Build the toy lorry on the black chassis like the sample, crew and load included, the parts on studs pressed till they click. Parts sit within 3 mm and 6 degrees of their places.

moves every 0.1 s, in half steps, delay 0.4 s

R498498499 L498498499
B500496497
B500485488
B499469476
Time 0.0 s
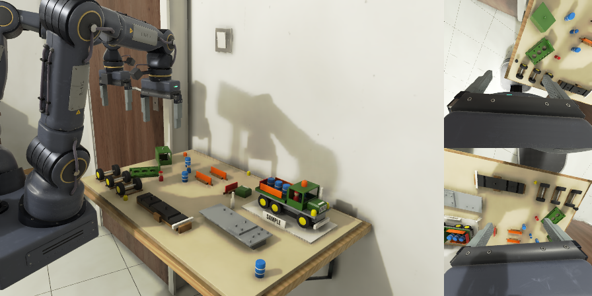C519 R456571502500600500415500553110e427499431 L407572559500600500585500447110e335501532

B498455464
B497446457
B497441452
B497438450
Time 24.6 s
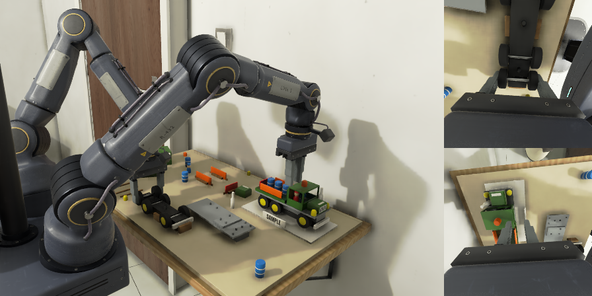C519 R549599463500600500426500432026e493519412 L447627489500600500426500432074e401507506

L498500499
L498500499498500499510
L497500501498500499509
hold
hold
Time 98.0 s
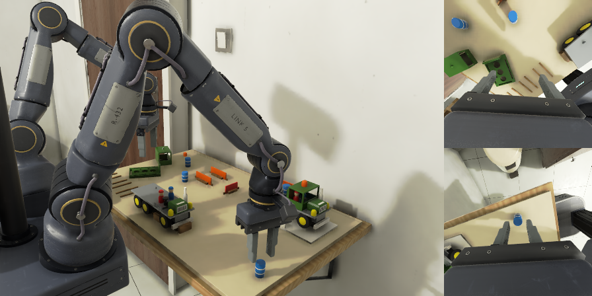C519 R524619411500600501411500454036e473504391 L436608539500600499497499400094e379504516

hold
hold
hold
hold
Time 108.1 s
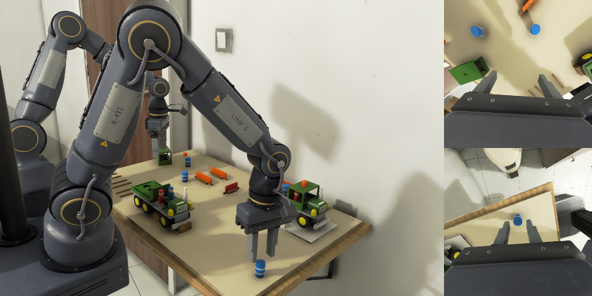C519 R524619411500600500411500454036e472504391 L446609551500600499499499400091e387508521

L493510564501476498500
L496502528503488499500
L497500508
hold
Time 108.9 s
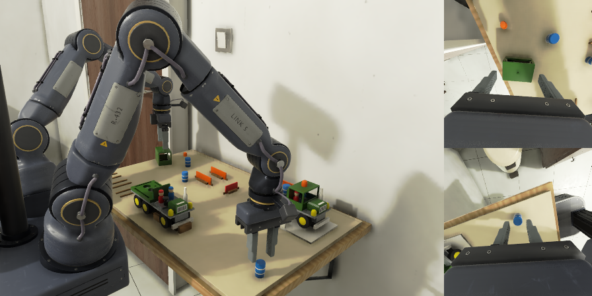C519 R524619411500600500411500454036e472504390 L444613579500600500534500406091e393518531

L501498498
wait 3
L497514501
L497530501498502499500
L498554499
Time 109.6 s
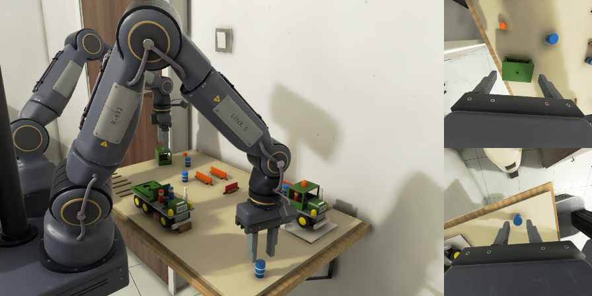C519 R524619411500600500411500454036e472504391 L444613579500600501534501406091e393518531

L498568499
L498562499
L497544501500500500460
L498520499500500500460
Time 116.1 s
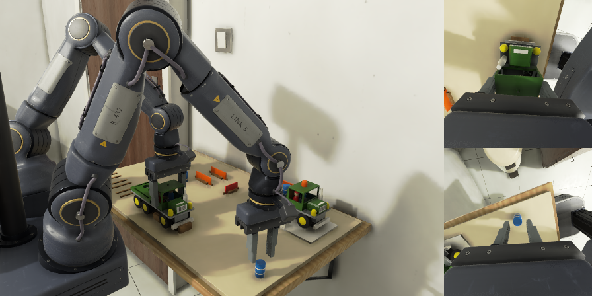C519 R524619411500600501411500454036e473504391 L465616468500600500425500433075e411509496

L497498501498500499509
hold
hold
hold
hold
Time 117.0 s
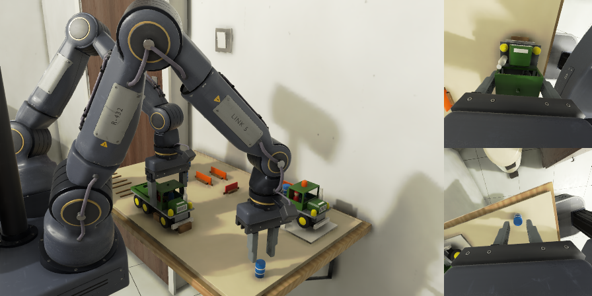C519 R524619411500600500411500454036e472504391 L465616468500600499425499433084e410509496

L499408502
L499422513
L496456533502496501460
L497482569502492501460
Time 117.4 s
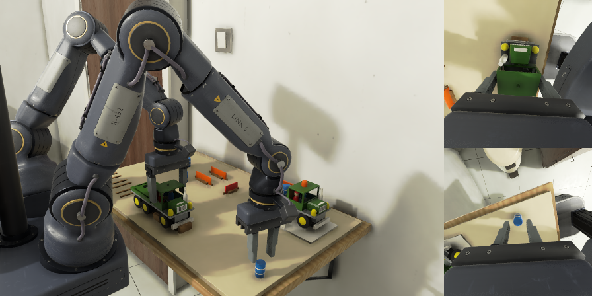C519 R524619411500600500411500454036e472504391 L465610468500600499425499433084e406506497

L497494602500488500460
L497500624500486500460
L496500633500484500463
L497500631500484500500
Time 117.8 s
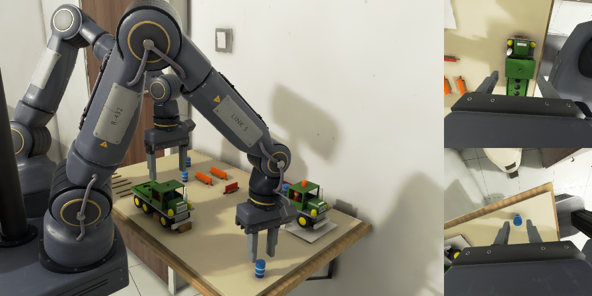C519 R524619411500600501411500454036e472504391 L465596473500600500426500432084e399503500

L497500631501484498500
L498500634501484498500
L496500633502484501500
L496500633502484501500
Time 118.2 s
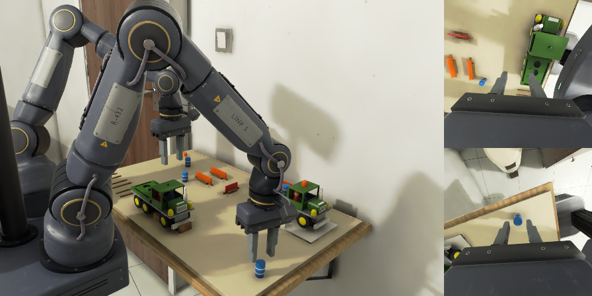C519 R524619411500600501411500454036e472504391 L465596501500600499435499424034e394505509

L496500633500484500500
L496498633501484498500
L496500633503484499500
L498510634502484501500
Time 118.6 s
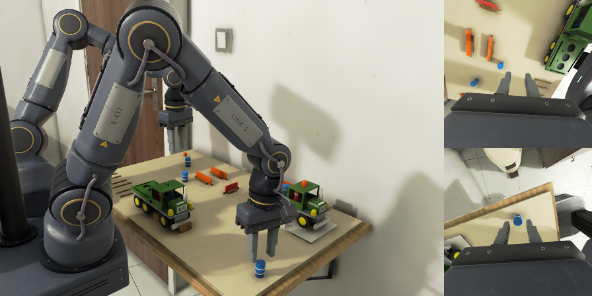C519 R524619411500600501411500454036e472504391 L465596529500600500444499417030e393508517

L498524629500484500500
L498554634501484498500
L498582629501486498500
L498600627501486498500
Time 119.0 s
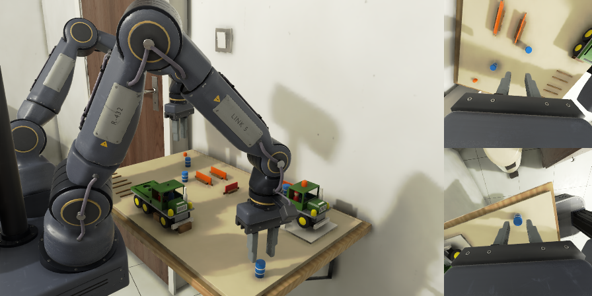C519 R524619411500600500411500454036e472504390 L464596553500600500452500412030e396515525

L498600619503486499500
L498580596503488499500
L499554561501492498500
L501524529501496498500
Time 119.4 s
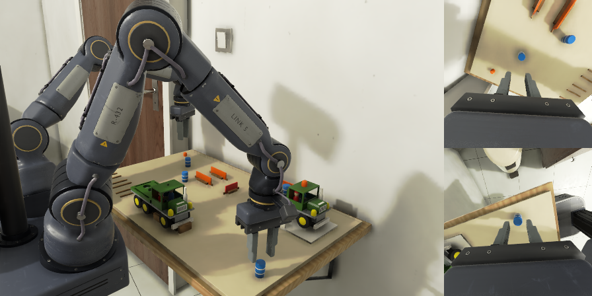C519 R524619411500600500411500454036e472504390 L464609580500600499462499407030e404532538

hold
hold
hold
hold
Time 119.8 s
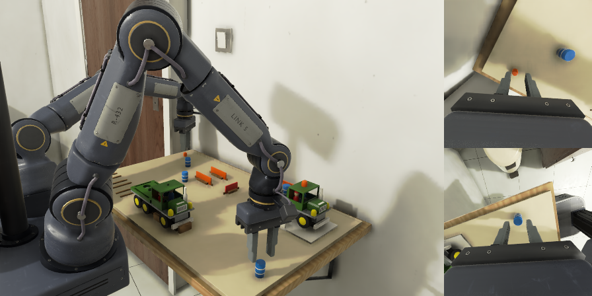C519 R524619411500600500411500454036e472504390 L464624598500600499470499405030e409549545

hold
L499498497
hold
L499498497
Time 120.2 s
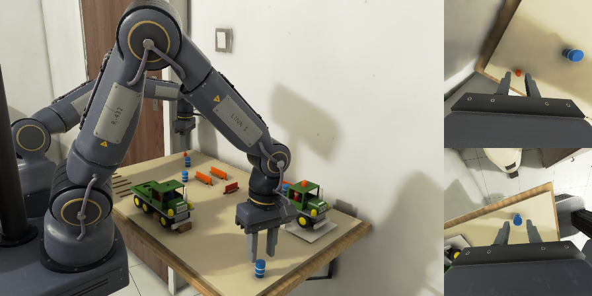C519 R524619411500600500411500454036e472504390 L464624598500600500470500405030e409549545

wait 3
L497512498
L494524498
L494530498
L497526501500500500470
L498516499
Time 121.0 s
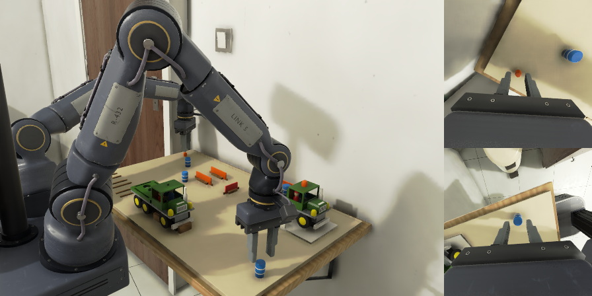C519 R524619411500600500411500454036e472504390 L464624598500600500470500405030e409549545

hold
hold
hold
hold
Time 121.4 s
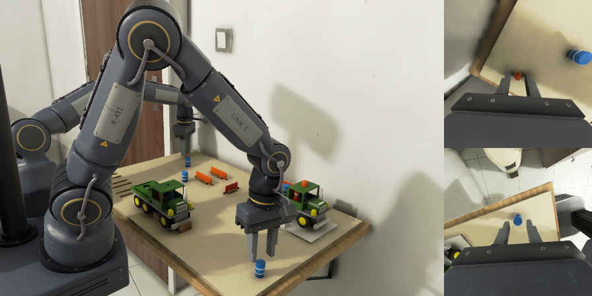C519 R524619411500600500411500454036e472504390 L464631598500600500470500405023e410551545

L498496499
L498488496
L499476487
L500456460
L500438429
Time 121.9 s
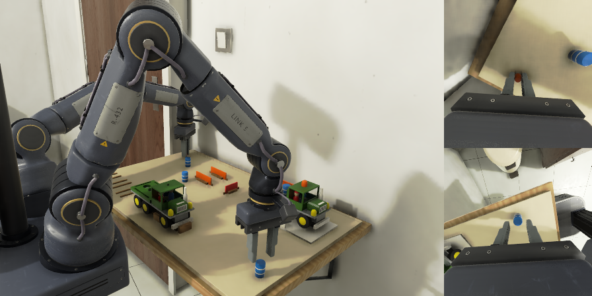C519 R524619411500600500411500454036e472504390 L464630598500600500470500405015e409551545

L499428400
L500426381
L498428376
L499428374
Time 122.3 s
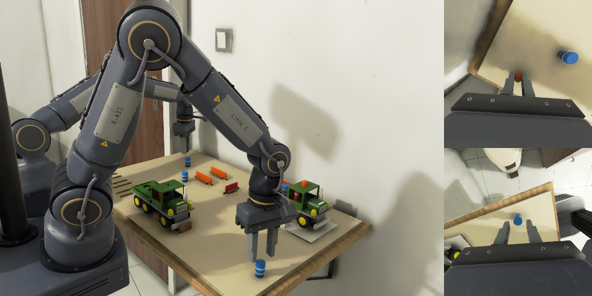C519 R524619411500600500411500454036e472504390 L464621588500600500470500405015e407540542

L498432376
L499438374
L499454371
L500474377
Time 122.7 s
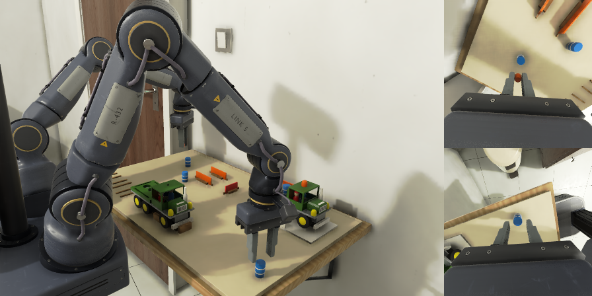C519 R524619411500600500411500454036e472504390 L464608566500600500470501405015e400521530

L500490377
L501496372
L498498376
L499498374
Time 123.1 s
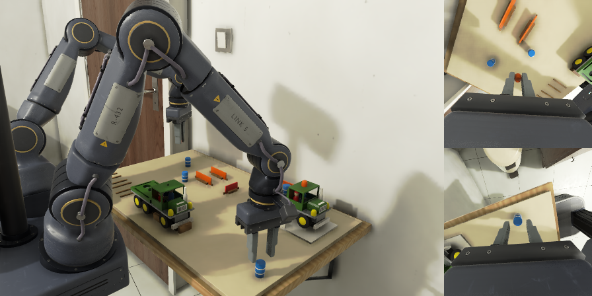C519 R524619411500600500411500454036e472504391 L464599540500600500470500405015e395510519

L499498379
L500498377
L499500374
L499500379
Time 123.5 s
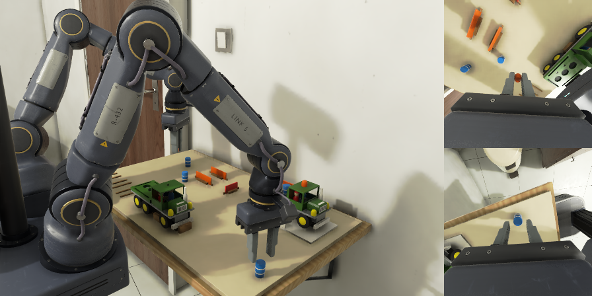C519 R524619411500600500411500454036e472504391 L465598511500600500470500405015e394505510

L498498380
L499498383
L499500409
L499500442
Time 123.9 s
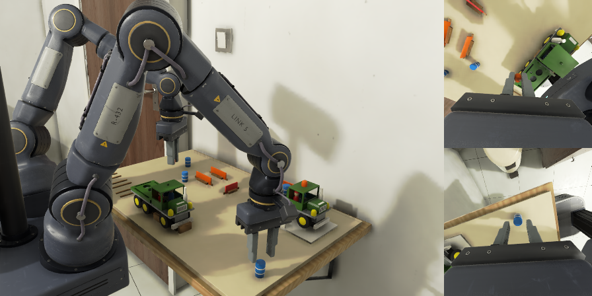C519 R524619411500600500411500454036e472504391 L465598488500600500470500405015e397503501

L498498473
hold
hold
hold
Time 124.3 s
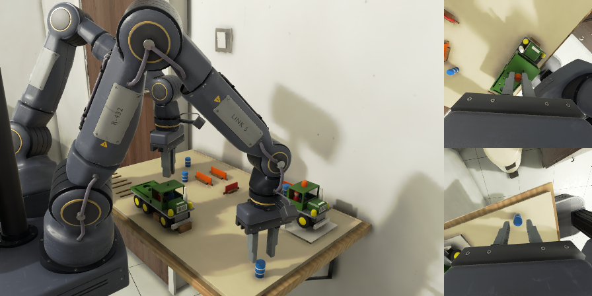C519 R524619411500600500411500454036e472504391 L466598468500600500470500405015e401503493

hold
hold
L496500502
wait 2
L497498501
hold
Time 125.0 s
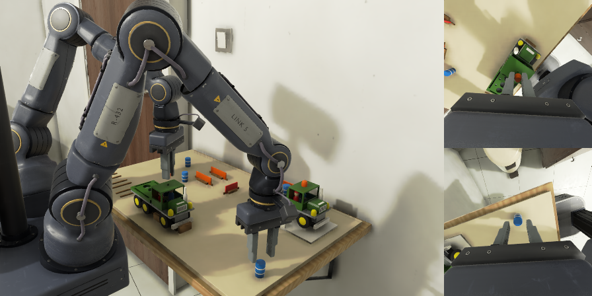C519 R524619411500600500411500454036e472504391 L466598468500600500470500405015e401503493

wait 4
L496506500
L496516500
L497520501
L498518499
L498516499
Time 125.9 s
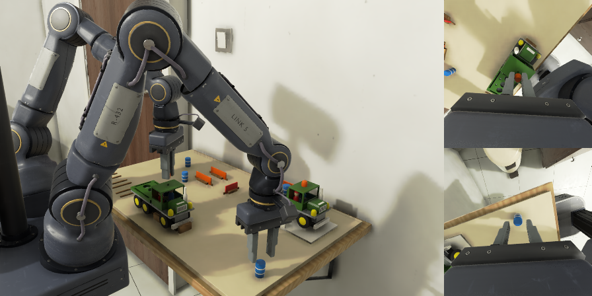C519 R524619411500600500411500454036e472504391 L465599468500600500470500405015e401503493

L497512501
L497506501
hold
hold
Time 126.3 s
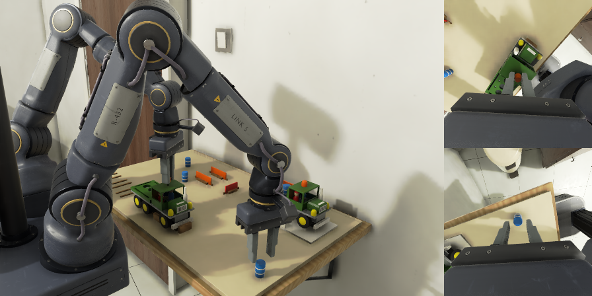C519 R524619411500600500411500454036e472504391 L465603468500600500470500405015e403504493

hold
hold
L496508500
L494518501
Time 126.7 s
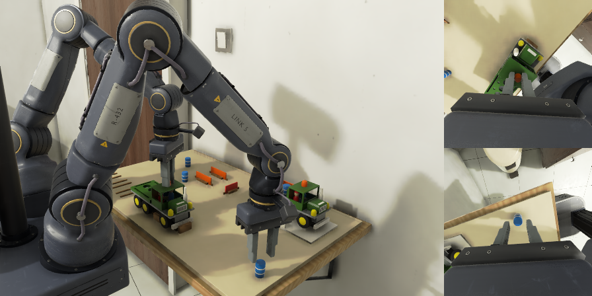C519 R524619411500600500411500454036e472504391 L465604468500600500470500405015e403504493

L494524501502498501500
L493530500
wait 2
L493520500
L494510501
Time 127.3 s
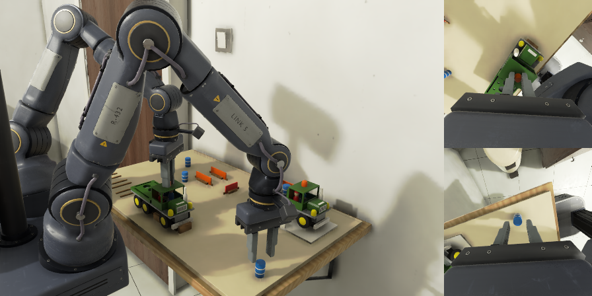C519 R524619411500600501411500454036e473504391 L466604468501600501470501405015e404504492

L494504501
L496500500499500502510
L496498500500500500509
hold
hold
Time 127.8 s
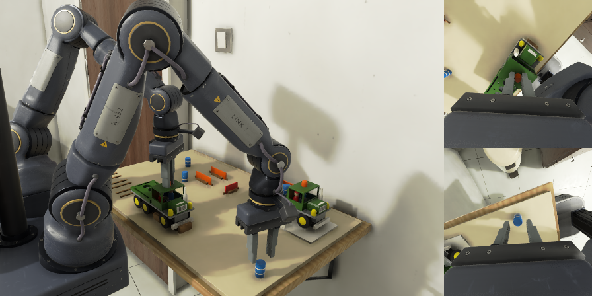C519 R524619411500600500411500454036e473505391 L466604468500600500470500405015e403504492

hold
hold
L499496502
L497476501
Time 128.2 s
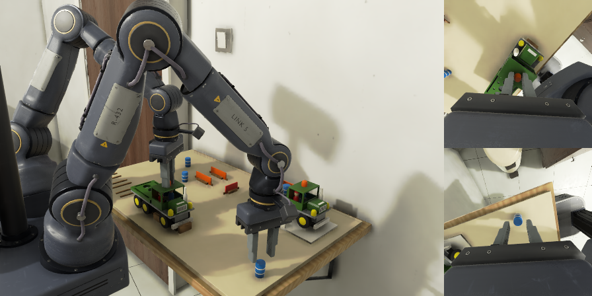C519 R524619411500600501411500454036e472504391 L465604468500600501470501405025e403504492

L501456503
L514448516500490500500
L531458534500478500494
L557476560500462500500
L576492582500448500500
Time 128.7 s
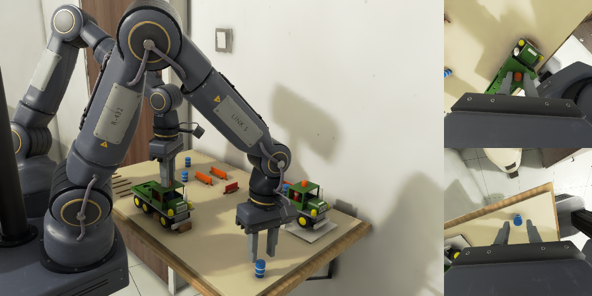C519 R524619411500600500411500454036e472504391 L465601468500600500470500404024e401503493

L586508592500440500500
L589520595500440500500
L593548597501438498500
L590578597501438498500
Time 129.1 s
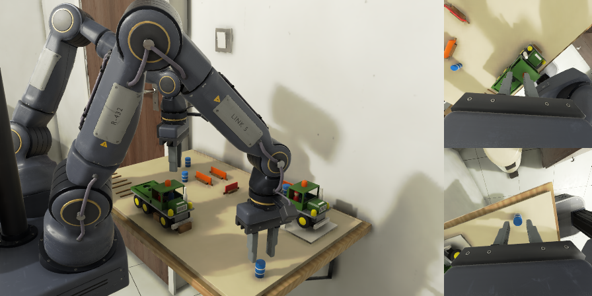C519 R524619411500600500411500454036e472504391 L477594480499600500495500400018e406506494

L587596594501440498500
L585600590501442498500
L566582568501456498500
L540554545501470498500
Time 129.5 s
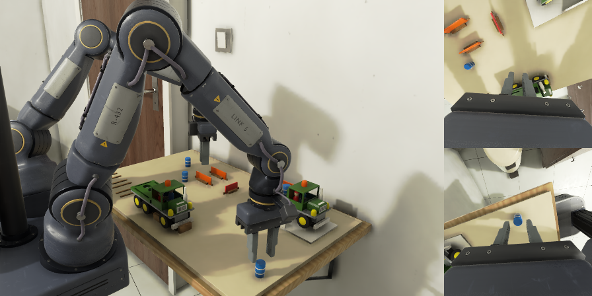C519 R524619411500600500411500454036e472504391 L496603499499600500538500408018e422518497

L519524522
hold
L500498500499500497500
hold
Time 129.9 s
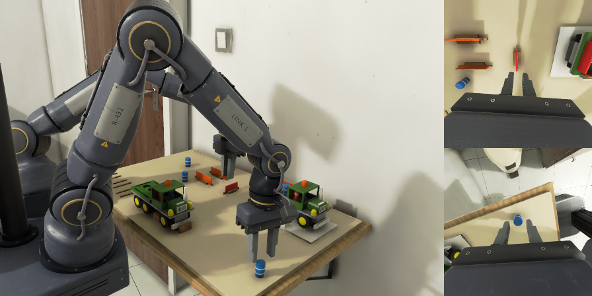C519 R524619411500600500411500454036e472504390 L509619513498600500565501424018e436538501

L497498501
L498498503501498498500
L497500508
L498512506500498500500
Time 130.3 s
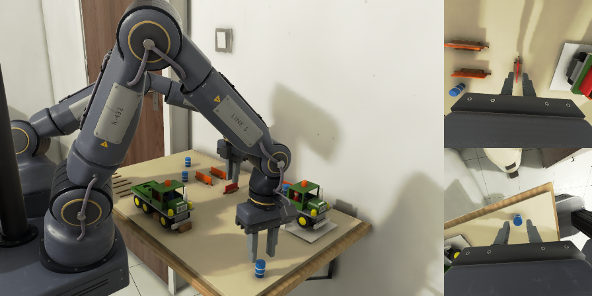C519 R524619411500600501411500454036e472504390 L511621515500600500568500426018e437539502

L498526503
L497532501
L496530500501500498482
L497520501
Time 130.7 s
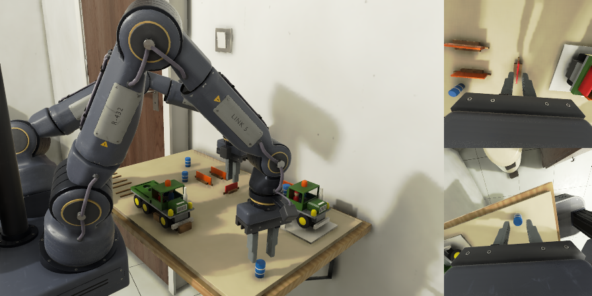C519 R524619411500600501411500454036e472504390 L511621516500600500568500427018e437540502

L497506501500500500500
hold
hold
hold
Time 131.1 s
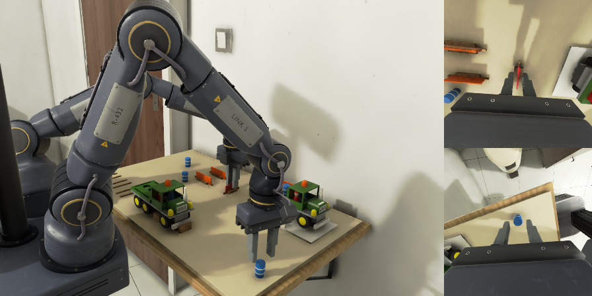C519 R524619411500600500411500454036e472504390 L511628516500600500569500427018e438542502

L497496501
L497488501
L496474500
L492454497
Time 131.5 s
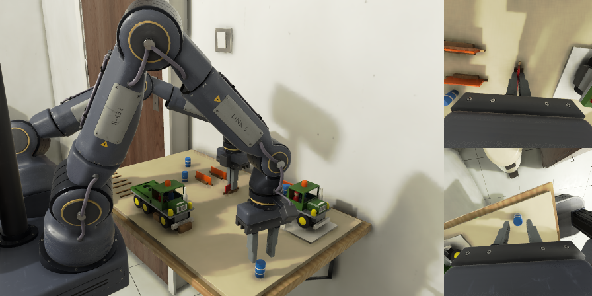C519 R524619411500600500411500454036e472504390 L511628516500600500569500427003e438542502

L482438495
L451430483
L417430474
L388436464500502500500
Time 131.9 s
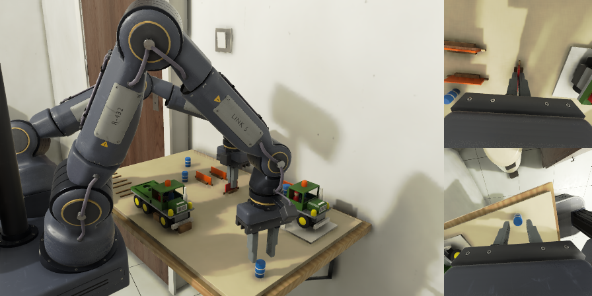C519 R524619411500600500411500454036e472504390 L511625516500600500569500427003e437540502

L376450459
L370468458
L369486457
L372498459499502502500
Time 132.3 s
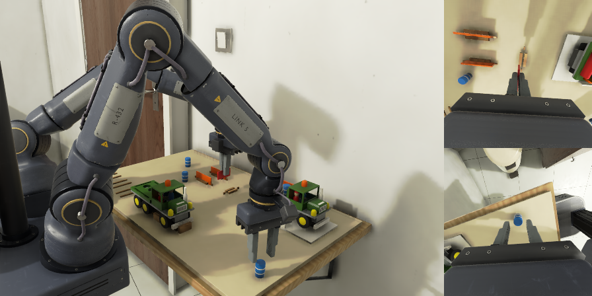C519 R524619411500600501411500454036e472504390 L496610511501600500568500427003e424521500

L370502458
L374508460
L380514462
L406514469
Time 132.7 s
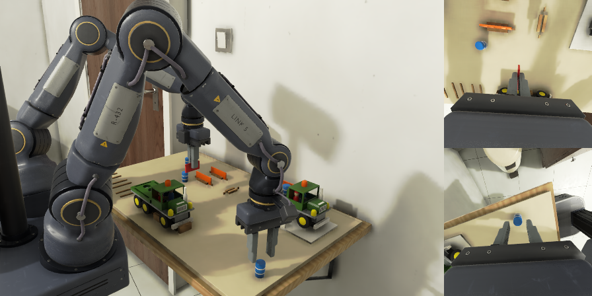C519 R524619411500600501411500454036e472504391 L470606503501600500568500426003e403505498

L437510479499502502500
L468506491
hold
hold
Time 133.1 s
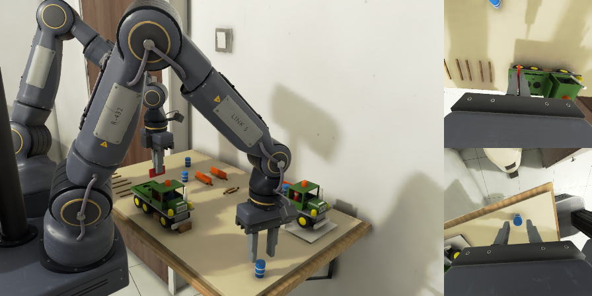C519 R524619411500600501411500454036e472504391 L446608495501600500567500426003e387498497

hold
hold
hold
hold
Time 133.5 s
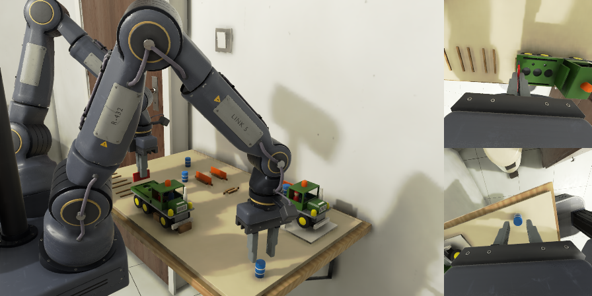C519 R524619411500600500411500454036e472504391 L442609494500600500567500426003e384498497

L501498503501500498500
L504500505
L504508505501500498500
L499518502
L497520501
L498520499e518502490
L498516499e515502491
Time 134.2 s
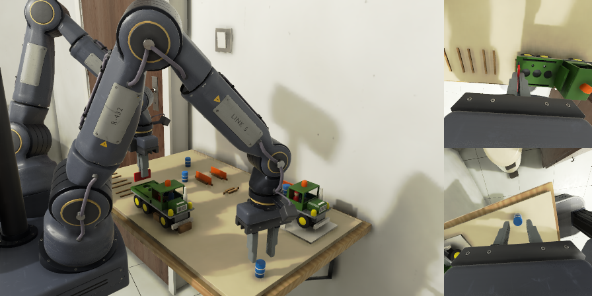C519 R524619411500600500411500454036e472504391 L443610494500600500567500425003e385498497

L498512499
L497506501
hold
hold
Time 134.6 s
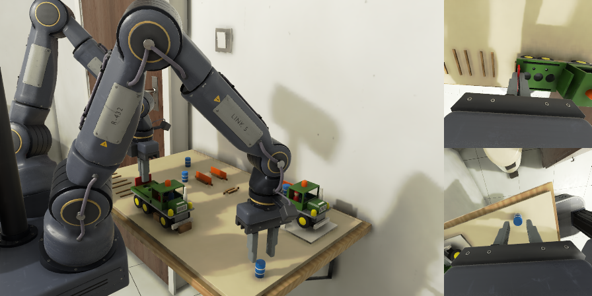C519 R524619411500600500411500454036e472504391 L443614494500600501567500426003e389499495

hold
L498500499501500498511
hold
hold
hold
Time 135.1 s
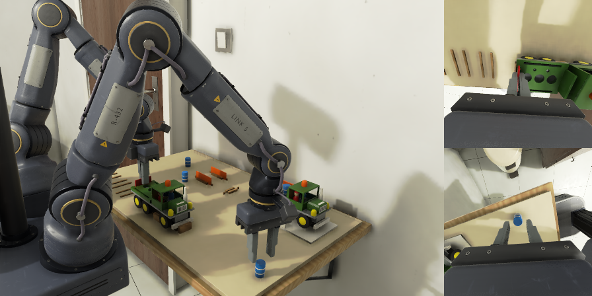C519 R524619411500600500411500454036e472504391 L443615494501600501567500426003e389499496

hold
hold
L497486501
L499464502
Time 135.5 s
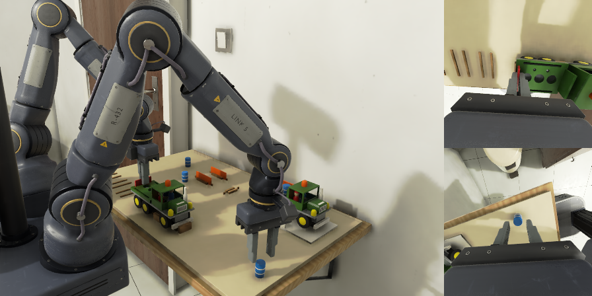C519 R524619411500600500411500454036e472504391 L443615494501600501567500426014e389499495

L513448513500514500500
L533446533500538500500
L561460557499564502504
L582480576499586502500
L593496585500598500500
